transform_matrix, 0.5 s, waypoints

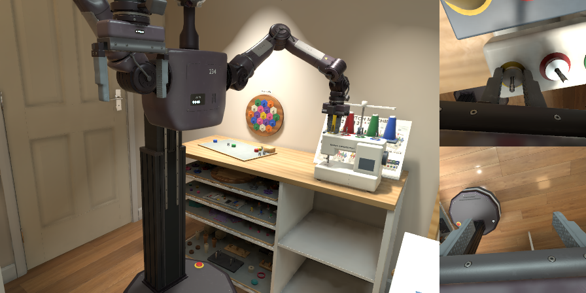R 399 -433 1201, 0 0 -100, 0 -100 0, 110. L 358 606 989, 0 0 -100, 98 -18 0, 27. Base. Camera 905 -739 1251, -66 71 -25, 73 69 3
right matrix: 1.000 0.000 -0.002 0.399 0.000 -1.000 0.000 -0.433 -0.002 0.000 -1.000 1.201; gripper: 0.110
left matrix: 0.176 0.984 -0.004 0.358 0.984 -0.176 0.004 0.606 0.003 -0.005 -1.000 0.989; gripper: 0.027
base: 0.000 0.000 0.000

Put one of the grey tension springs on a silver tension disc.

right matrix: 1.000 0.000 -0.002 0.399 0.000 -1.000 0.002 -0.434 -0.002 -0.002 -1.000 1.200
left matrix: 0.180 0.984 -0.002 0.358 0.984 -0.180 0.001 0.607 0.000 -0.002 -1.000 0.992; gripper: 0.041
